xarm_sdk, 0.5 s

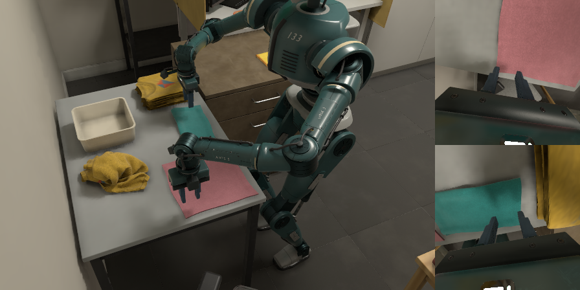R 372 -238 67, -1 -1 -100, -1 -100 1, 43. L 530 222 64, 1 0 -100, -100 1 -1, 35. Base. Camera 745 963 988, -28 -68 -68, -92 38 0
right.set_servo_cartesian([372.3, -238.5, 67.0, 179.4, 0.4, -0.4])
right.set_gripper_position(336)
left.set_servo_cartesian([529.8, 222.1, 63.6, -179.6, -0.3, -90.5])
left.set_gripper_position(268)
base.move(0.0, 0.0, 0.0)

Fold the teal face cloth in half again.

right.set_servo_cartesian([371.3, -244.0, 30.3, 179.8, 0.3, -3.7])
left.set_servo_cartesian([529.8, 221.9, 63.6, -179.6, -0.3, -90.5])
base.move(-0.1, 0.1, 0.0)
